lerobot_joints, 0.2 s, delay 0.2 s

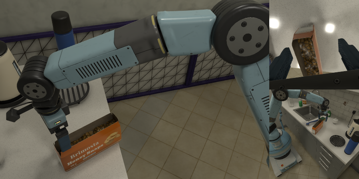R joints -39 31 34 87 -18 67 146, 484 608 136, 0 0 -100, 94 34 0, 94. Camera 11 516 761, 68 -20 -71, -27 -96 1
{"j1.pos": -38.7, "j2.pos": 31.3, "j3.pos": 34.2, "j4.pos": 87.5, "j5.pos": -18.4, "j6.pos": 66.7, "j7.pos": 146.3, "grip.pos": 100}

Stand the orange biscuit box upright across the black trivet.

{"j1.pos": -31.8, "j2.pos": 26.1, "j3.pos": 35.2, "j4.pos": 99.2, "j5.pos": -16.8, "j6.pos": 59.9, "j7.pos": 143.3, "grip.pos": 100}
